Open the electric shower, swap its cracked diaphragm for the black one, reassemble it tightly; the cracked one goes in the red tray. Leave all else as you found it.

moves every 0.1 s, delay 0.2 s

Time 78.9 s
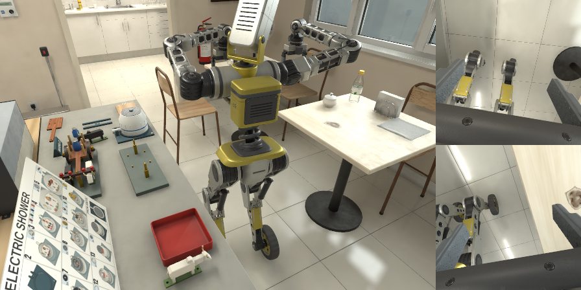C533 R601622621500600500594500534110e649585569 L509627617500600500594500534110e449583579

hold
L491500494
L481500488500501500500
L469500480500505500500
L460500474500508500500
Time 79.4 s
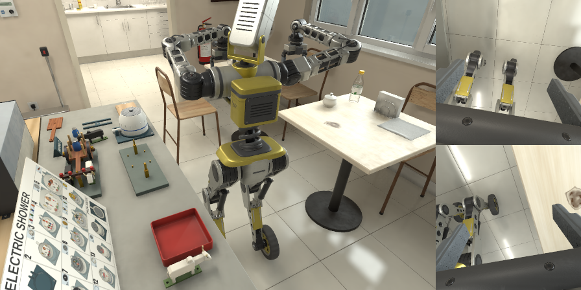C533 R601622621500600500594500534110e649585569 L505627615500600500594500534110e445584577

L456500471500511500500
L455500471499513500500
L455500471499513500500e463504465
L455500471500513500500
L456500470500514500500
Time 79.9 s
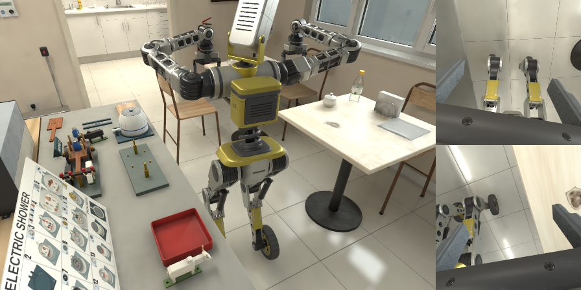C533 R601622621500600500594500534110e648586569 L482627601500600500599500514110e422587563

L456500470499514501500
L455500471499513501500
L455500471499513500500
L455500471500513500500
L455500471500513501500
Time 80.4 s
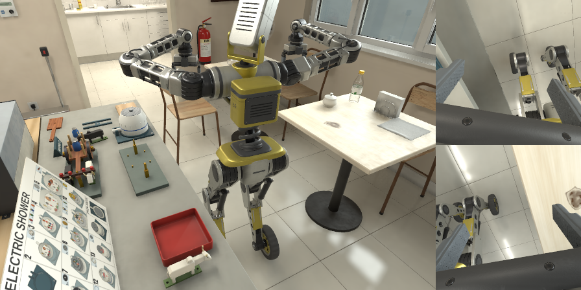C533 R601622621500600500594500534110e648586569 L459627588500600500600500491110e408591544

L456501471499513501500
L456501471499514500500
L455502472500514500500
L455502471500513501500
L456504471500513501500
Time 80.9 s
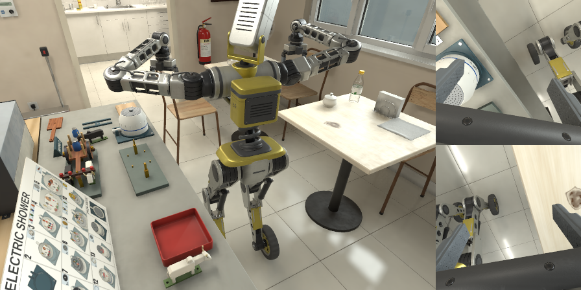C533 R601622621500600500594500534110e648586569 L432627572500600500593500464110e400599512

L456505471500514500500
L456507471499514500500
L456509472499513501500
L459514474500511501500
L464518476500509500500
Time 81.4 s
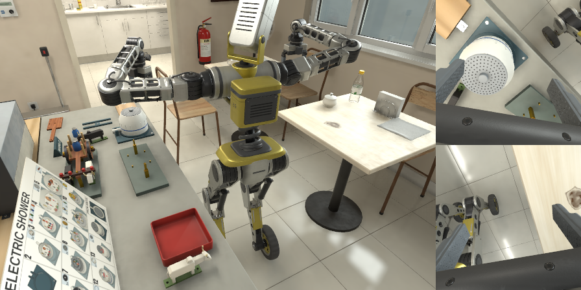C533 R601622621500600500594500534110e648586569 L407631557500600500582500442110e403602490

L475519484
L486517492500502501500e503503491
L495510497e501503496
Le500501499
hold
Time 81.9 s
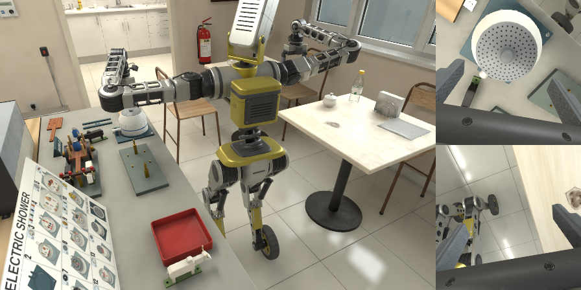C533 R601622621500600500594500534110e648586570 L395639550500600500576500436110e407603481

hold
hold
L501509504
L502519508
L502528508
L501532506
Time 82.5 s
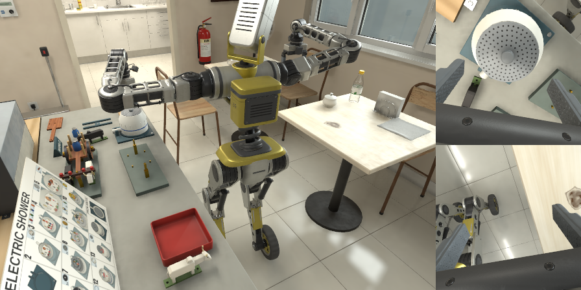C533 R601622621500600500594500534110e648586569 L396642551500600500577500436110e406603481

L501527503
L501518501
L500509500
hold
hold
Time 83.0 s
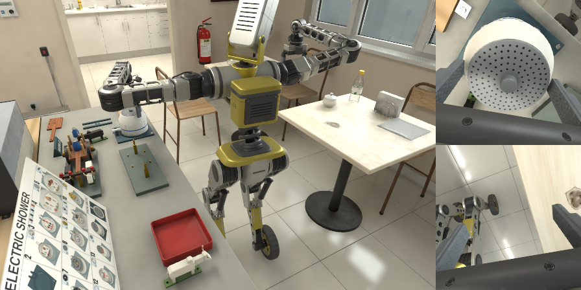C533 R602622621500600500594500534110e648585569 L396654553500600500577500436110e406603482

L500505500500500500490
hold
hold
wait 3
L499505500500490500500
L499505500500478500500
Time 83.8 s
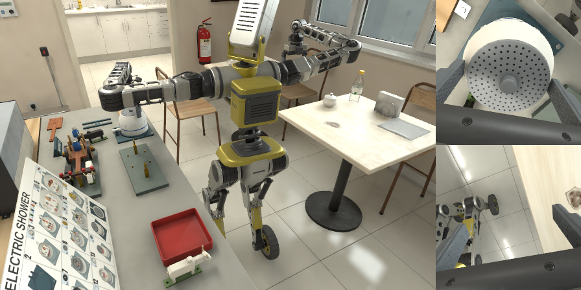C533 R602622621500600500594500534110e648586569 L396654553500600500577500436109e406603482

L499505500500461500500
L500504500500448500500
L500504500500441500500
L500504500500440500500e499502499
L500504500500441500500e499503499
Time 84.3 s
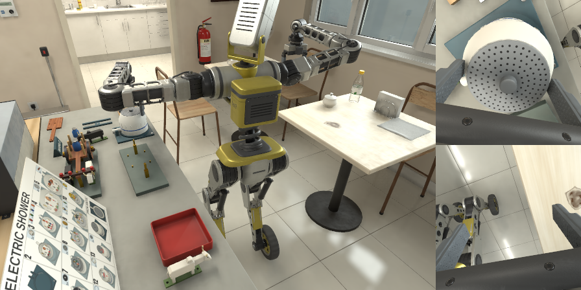C533 R602622621500600500594500534110e648586570 L396654553500600500600500493109e406602482

L500504500500441500500e499501499
L500504500500441500500e499500500
L500504500500441500500e500501500
L501504500500441500500
L501503500500440499500
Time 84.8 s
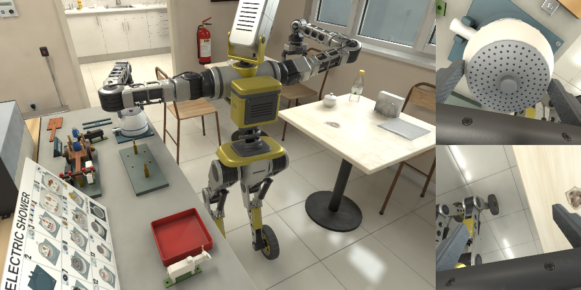C533 R602622621500600500594500534110e648586569 L396654553500600500552500585109e406603482

L501503500500440499500
L501503501500441499500
L501503501500441500500
L501503501500441500500
L500503501501441500500
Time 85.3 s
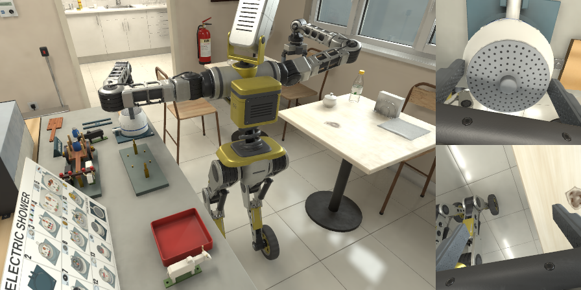C533 R602622621500600500594500534110e648586570 L396654553500600500447500585109e406603482

L500503501501445500500
L500503501501465500500
L500503501500487500500
hold
hold
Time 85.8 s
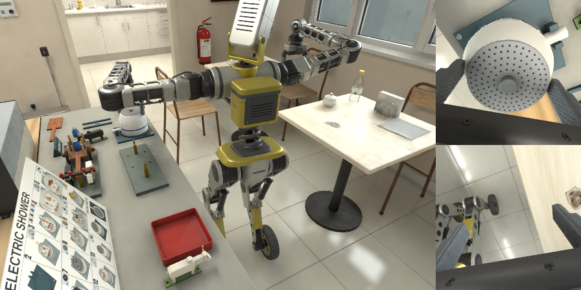C533 R602622621500600500594500534110e648586570 L396653553500600500402500518109e406602481

L500499501501500500510
L500495501501504500500
Re500499500 L500491501500523500500e499504501
L500490500500544500500
L499492500500555500500
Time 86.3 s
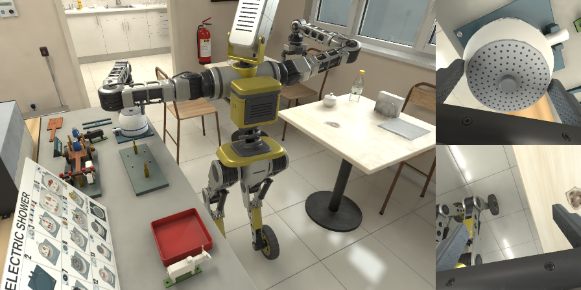C533 R601622621500600500594500534110e648586570 L396653553500600500402500518110e406602481

L500495500500557500460
L500497500500557500460
L500500500500557500460
L500501500500557500462
L500501500500557500500
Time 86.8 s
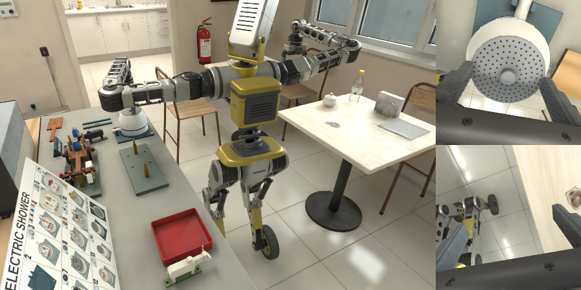C533 R601622621500600500594500534110e648585569 L396649553500600500468500595065e406603482

L500501500500558500500
L500500500500558500500
L500500500500557500500e499502501
L500500500500557500500
L500500500500557500500
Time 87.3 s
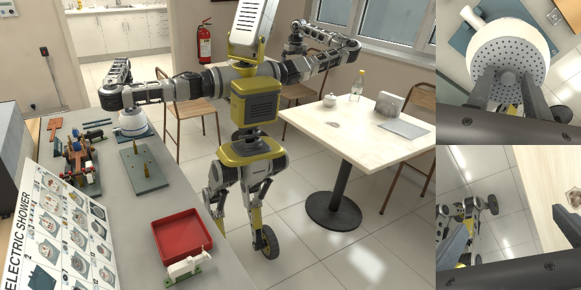C533 R601622621500600500594500534110e648586570 L396649553500600500568500574036e406603482

L500500500500557500500
L500501500500557500500
L500500500500557500500
L500500500500558500500
Re500500501 L500500500500558500500e500503500
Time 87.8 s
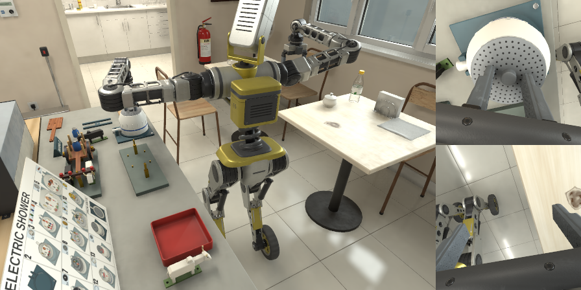C533 R601622621500600500594500534110e648586570 L396650553500600500597500477036e406603482

L500500500500557500500
L500500500500557501500
L500501500500557500500
L500500500500553500500
L500500500500534500500
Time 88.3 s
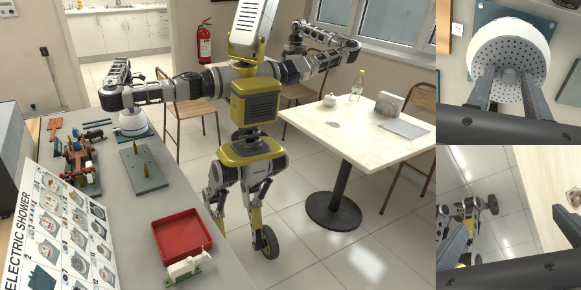C533 R601622621500600500594500534110e649586570 L396650553500600500527500404036e406603482

hold
L500500500500502500500
hold
hold
L500500500500500500464
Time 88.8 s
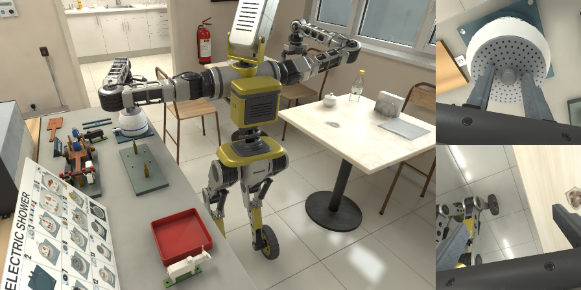C533 R601622621500600500594500534110e649586570 L396649553500600500486500401036e406603482

hold
hold
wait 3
L500500500500476500500
L500500500500452500500
L500500500500444500500
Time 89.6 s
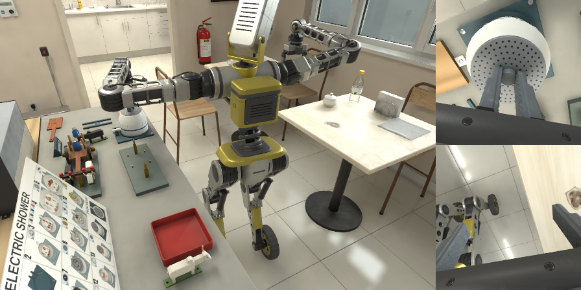C533 R601622621500600500594500534110e649586570 L396649553500600500490500401018e406603482

L500500500500444500500
L500500500500443500500e499502500
L500500500500443500500
L500500500500443500500
L500500500500443500500
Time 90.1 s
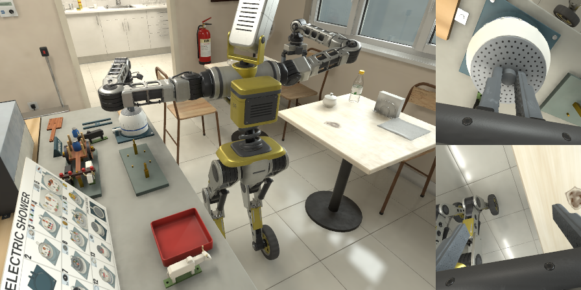C533 R601622621500600500594500534110e648586570 L396649553500600500581500441018e406603482

L500500500500444500500
L500500500500444500500
L500500500500443500500
Re501500500 L500500500500443500500e500503501
L500500500500443500500
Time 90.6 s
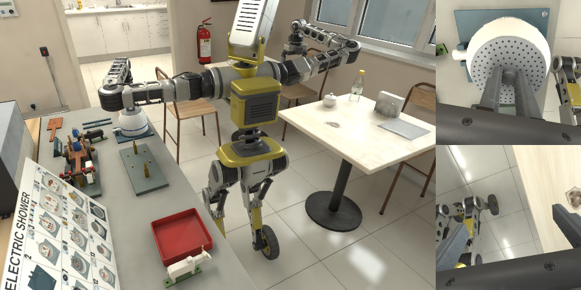C533 R601622621500600500594500534110e648586570 L396649553500600500591500541018e406602482

L500500500500443500500
L500500500500443500500
L500500500500444500500
L500500500500444500500
L500500500500443500500
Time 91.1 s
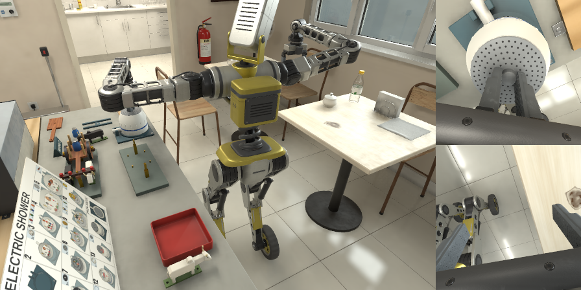C533 R601622621500600500594500534110e649586570 L396649553500600500508500600018e406603482

L500500500500443500500
L500500500500443500500
L500500500500443500500e498502501
Re500497498 L500500500500447500500
L500500500500467500500
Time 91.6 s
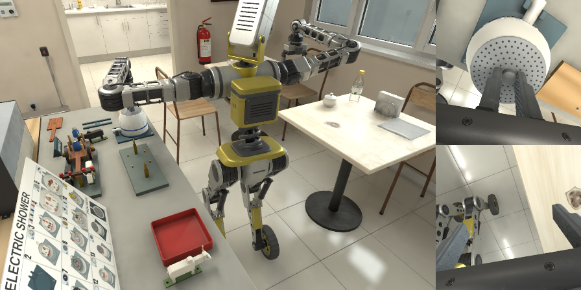C533 R601622621500600500594500534110e649586570 L396649553500600500417500556018e406603482

L500500500500488500500
hold
hold
L500500500500524500516
L500499500500548500500
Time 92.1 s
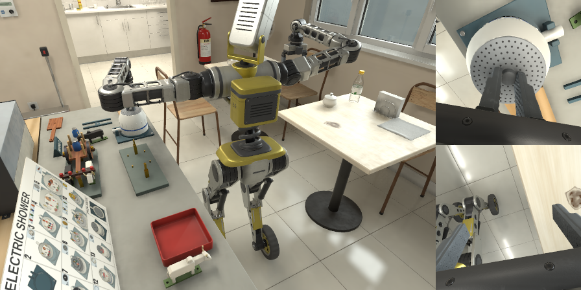C533 R601622621500600500594500534110e648585569 L396649553500600500402500519018e406603482

L500499500500557500500
L500500500500557500500e499502501
L500501500500557500500
L500500500500557500500
L500500500500558500500
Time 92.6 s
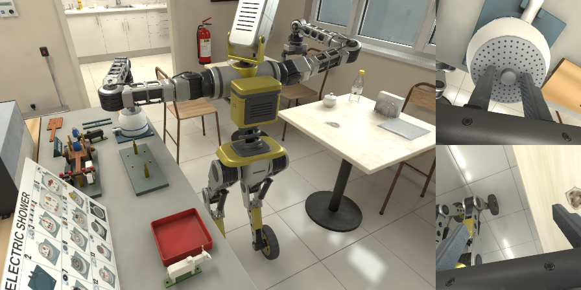C533 R601622621500600500594500534110e648586570 L396649553500600500443500582034e406603482

L500500500499558500500
L500500500500557500500
L500500500500557500500
L500500500500558500500
Re500500501 L500500500500558500500e499504501
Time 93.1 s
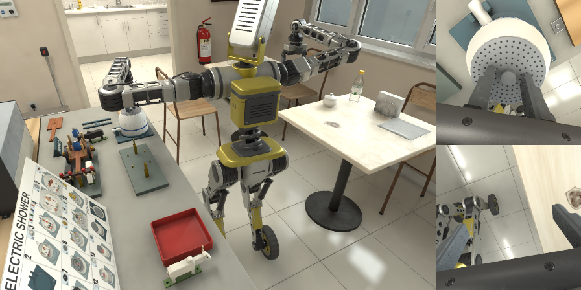C533 R601622621500600500594500534110e648586570 L396649553500600500553500585034e406602482

L500500500500557500500
L500499501500557500500
L500501500499558500500
L500500500500558500500
L500500500500557500500
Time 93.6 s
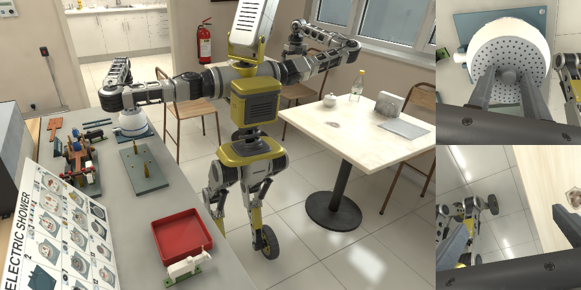C533 R601622621500600500594500534110e649586570 L396649553500600500600500493034e406603482

L500500500500557500500
L500500500500558500500
L500500500500558500500
L500500500500557500500
L500500500501553500500
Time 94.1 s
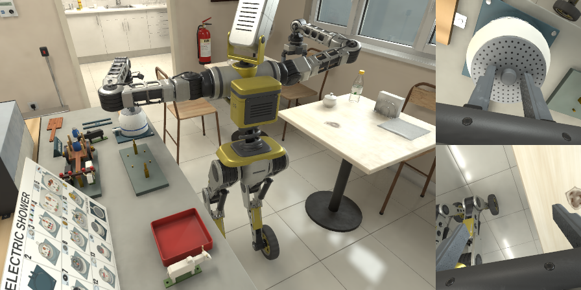C533 R601622621500600500594500534110e649586570 L396649553500600500542500409034e406603482

L500500500500534500500e499502500
L500500500500509500466
L500500500500478500500
L500500500500454500500
L500500500500444500500
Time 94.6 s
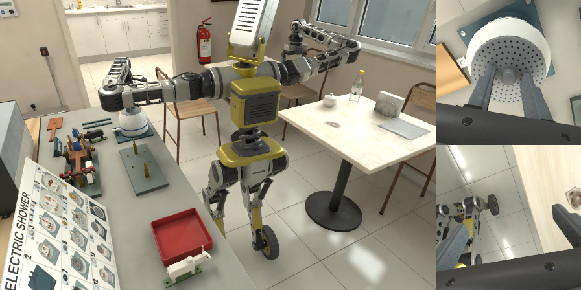C533 R601622621500600500594500534110e648586570 L396649553500600500487500401018e406603482

L500500500500443500500
L500500500500443500500
Re500500501 L500500500500443500500e500503500
L500500500500442500500
L500500500500442500500
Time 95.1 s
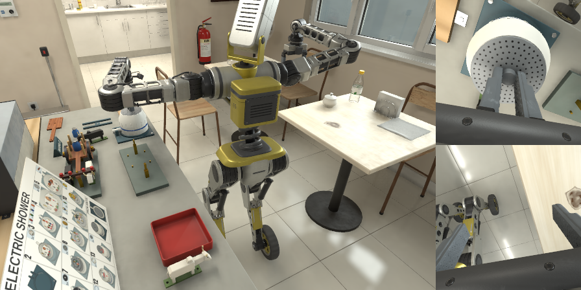C533 R601622621500600500594500534110e649586570 L396649553500600500578500438017e406603482

L500500500500443500500
L500500500500443500500
L500500500500443500500
L500500500500443500500
L500500500500442500500
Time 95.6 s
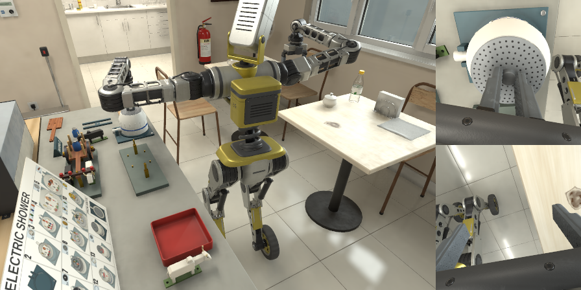C533 R601622621500600500594500534110e649586570 L396649553500600500592500539017e406603482

L500500500500442500500
L500500500500443500500e499502501
Re500497498 L500500500500443500500
L500500500500443500500
L500500500500442500500
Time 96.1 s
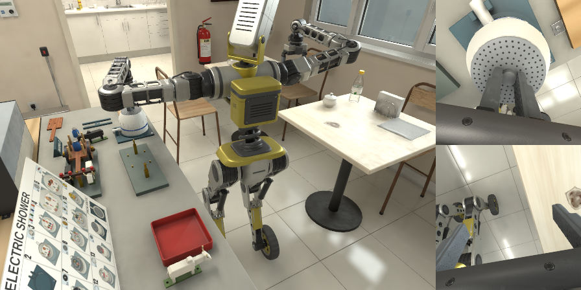C533 R601622621500600500594500534110e648586570 L396649553500600500510500599017e406603482

L500500500500442500500
L500500500500443500500e499503500
L500500500500443500500
L500500500500446500500
L500500500500466500500
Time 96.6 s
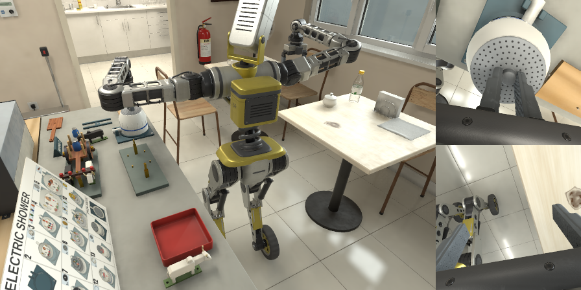C533 R601622621500600500594500534110e648586570 L396649553500600500418500557017e406603482

L500500500500488500500
hold
hold
L500492500
L500483500
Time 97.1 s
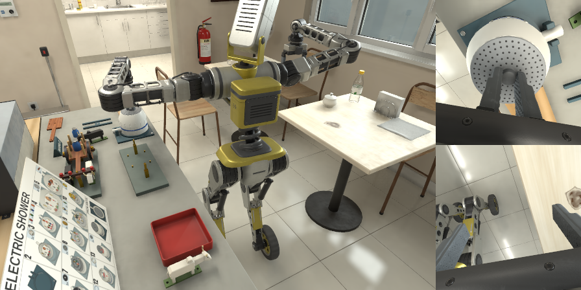C533 R601622621500600500594500534110e648586570 L396649553500600500402500519017e406603482

L500471500
L499462501
L498464505
L495471512
L488480526500501500500e489496533
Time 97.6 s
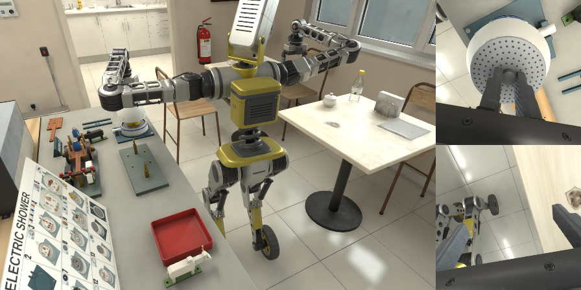C533 R601622621500600500594500534110e648586570 L396637553500600500402500519017e405603484

Re500498500 L482488540500502500500e488492542
L479495547500503500500
L478498548500503501500
L478505548500503501500
L479511547501503501500
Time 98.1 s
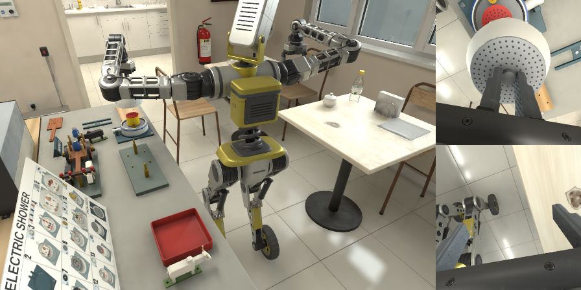C533 R601622621500600500594500534110e648586569 L389627572501600500403501522017e400599509

L481522542501503501500
L483533535500503500500
L487543525500503500500
L492548516500503501500e501513511
L495545508e500510503
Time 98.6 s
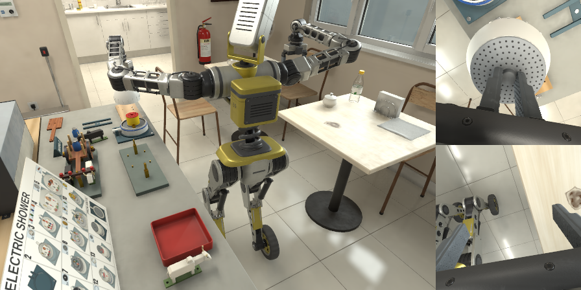C533 R601622621500600500594500534110e649586569 L380638594501600500404501527017e402602529

L498537504501501500500
L499524501
L500513500
L500505499
hold
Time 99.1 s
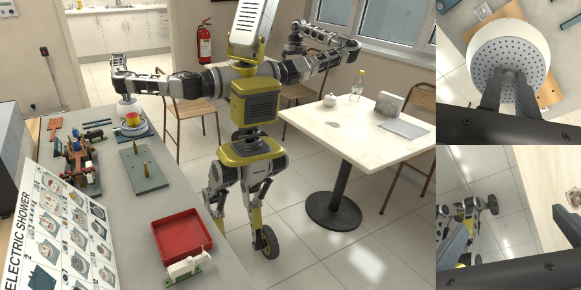C533 R601622621500600500594500534110e648586569 L378657598500600500405500530017e402606530

hold
L500500500
L500500500500500500519
hold
hold
hold
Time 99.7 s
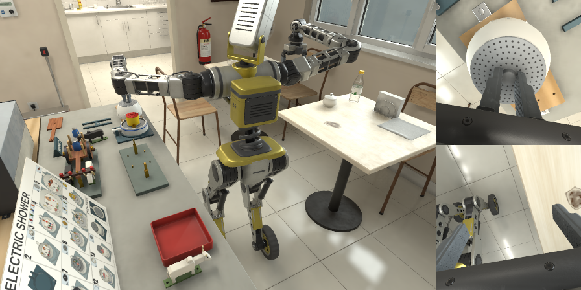C533 R601622621500600500594500534110e648586570 L378658598500600500405500530023e402607530

L500499500
L500490500
L501481497500501500500
L507478487500502501500
L513479474500504500540
L519485463500505500540
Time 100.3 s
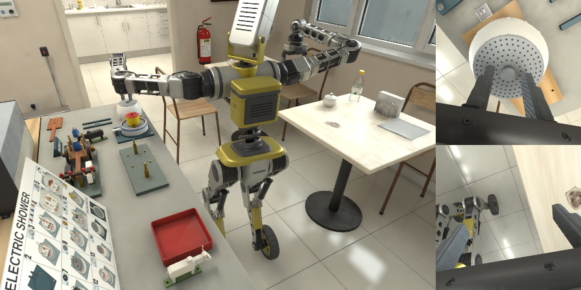C533 R601622621500600500594500534110e648586570 L379653597500600500405500531036e401605527

L523492456500507500530
L525497452499507499500
L525499452499507499500
L524500453500507499500
L523500456500507499500
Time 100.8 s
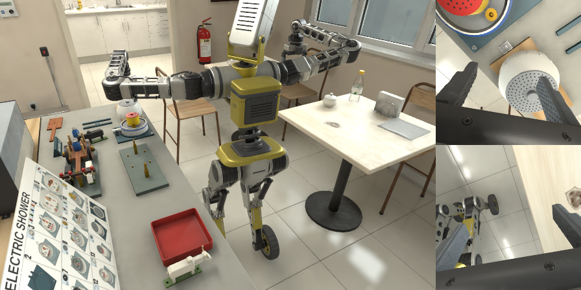C533 R601622621500600500594500534110e648586570 L389647574500600500409500541078e401604501

L518501466
L513501478499502499500
L506500489
L502500496
L500500499500500500500
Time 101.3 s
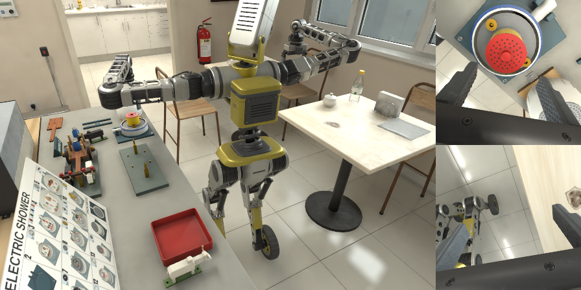C533 R601622621500600500594500534110e648586570 L397647556500600500412500548078e405602485

hold
hold
L498508497
L497518493
L497527493
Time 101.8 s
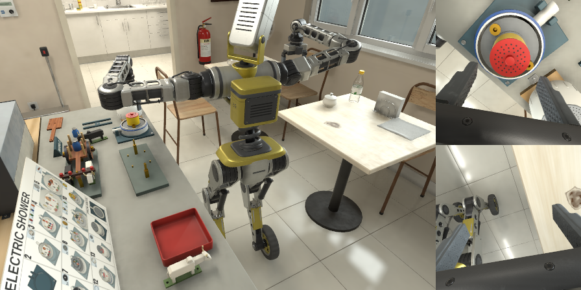C533 R601622621500600500594500534110e648586569 L397648555500600500413500548078e405602484

L497531496
L499526498
L500517499
L500508500
hold
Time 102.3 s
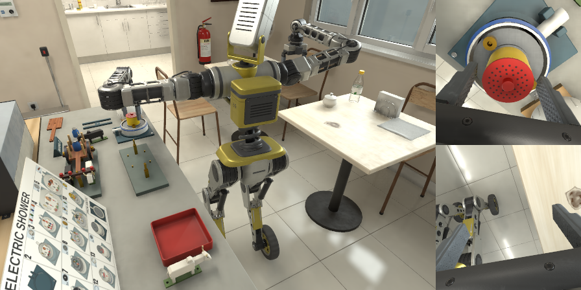C533 R601622621500600500594500534110e648586569 L396661553500600500412500548078e406602482

hold
hold
L500499500500500500477
hold
L500500500
hold
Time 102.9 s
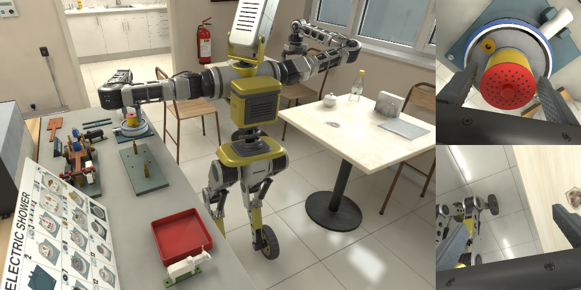C533 R601622621500600500594500534110e648586569 L396662553500600500412500548059e406602482

hold
L500500500500500500494
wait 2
L500495500
L500489500
L500481500
L500475500
L500478500
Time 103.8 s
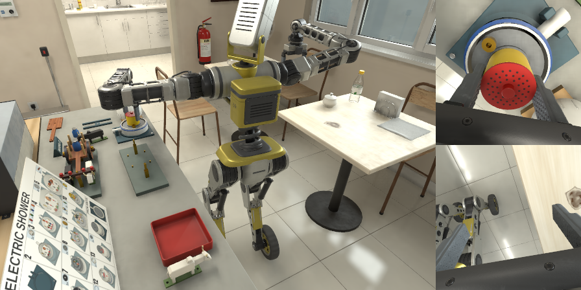C533 R601622621500600500594500534110e648586570 L396659553500600500412500548059e406602481

L500484500
L500492500
hold
hold
L498494498e499503499
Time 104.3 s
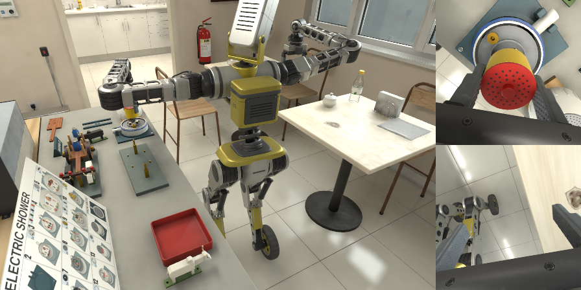C533 R601622621500600500594500534110e648586570 L396650553500600500412500548059e406602482

L495489494e501503497
L488487484500498500500e505501490
L481489474500496500500e509500483
L475493466500494500500
L472497462500494500500
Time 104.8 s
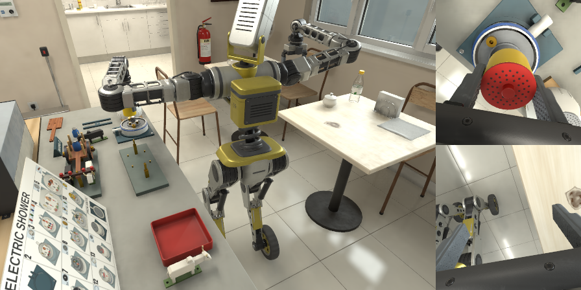C533 R601622621500600500594500534110e648586570 L392646548500600500412500547059e408602478

L470502460500494500500
L471509461500494500500
L475521466499494500500
L479532473499494501500
L486541483500495501500e504504494
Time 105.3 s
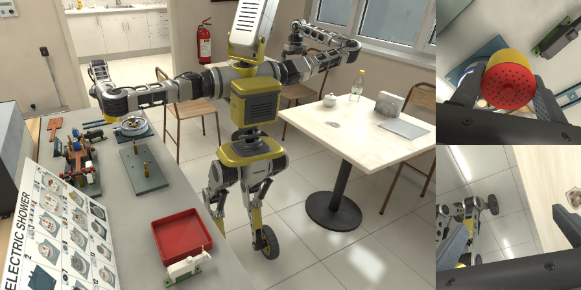C533 R601622621500600500594500534110e648586570 L376648529501600500407500536059e415601467

L494545492500497500500
L498540498500498500500
L500532499
L500521500
L500511500
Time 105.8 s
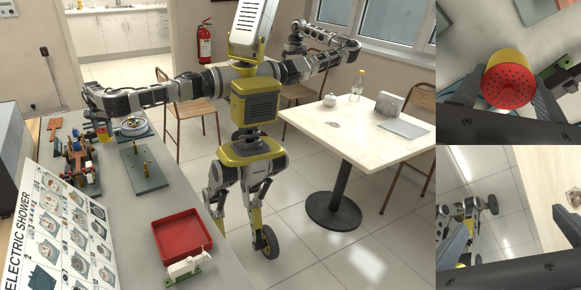C533 R601622621500600500594500534110e649586570 L371667522500600500405501530059e415602467

L500504500
hold
hold
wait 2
L500500500500500500519
hold
